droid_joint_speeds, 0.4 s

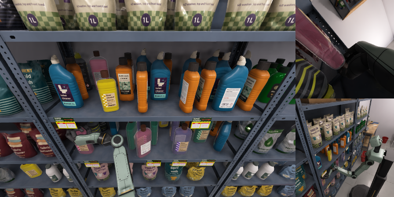R joints -20 20 96 91 -62 -167, 617 415 1014, 67 69 28, -72 70 -1, 26, tips 19 33 149, 31 78 150, 8 78 150, -14 48 78. Torso joints 509. Base. Head 0 31. Camera 120 0 1513, 85 0 -52, 0 -100 0

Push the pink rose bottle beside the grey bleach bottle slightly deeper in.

[0.00, 0.01, 0.04, -0.02, 0.00, 0.05, 0.91, 0.002, 0.019, -0.008, -0.002, -0.010, -0.005, -0.001, -0.008, -0.005, 0.000, 0.000, -0.006, 0.000, 0.000, 0.000, 0.000, 0.00, 0.00]
